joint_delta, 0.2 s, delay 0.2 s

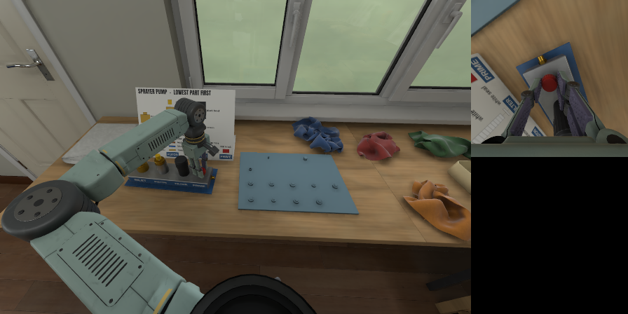R joints -80 94 87 101 86 92 87, 673 250 799, 1 0 -100, -95 31 0, 28. Torso joints 586. Base. Camera 235 18 1320, 70 16 -69, 22 -98 0

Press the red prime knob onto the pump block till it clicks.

R500503497500495504500489
